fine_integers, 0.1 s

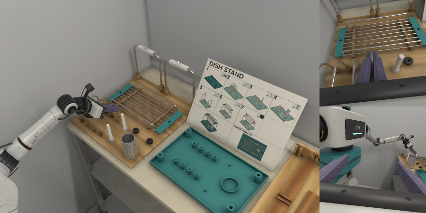R 340 -246 247, -34 94 -7, 94 34 -2, 128. L 596 587 92, 75 18 -64, 23 -97 0, 5. Base. Camera 261 -365 990, 38 63 -68, 83 -56 -7
34041,-24557,24692,-10037,-13985,-9066,12800,59610,58663,9202,-27392,-3286,-12901,544,0,0,0

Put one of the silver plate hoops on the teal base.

34028,-24551,24691,-10037,-13986,-9067,12800,59680,58539,11802,-27391,-3277,-12891,0,0,0,0
